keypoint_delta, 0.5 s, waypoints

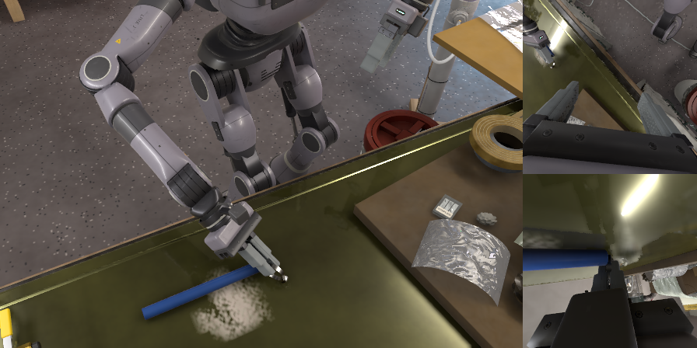R 11 752 424, 66 63 -40, 52 0 85, 8. L 229 551 774, -40 88 -26, 44 44 78, 94. Camera 783, 0 76 65, 100 0 0

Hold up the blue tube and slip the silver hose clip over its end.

R496465515507503514498502501 L497525490458481459509484491
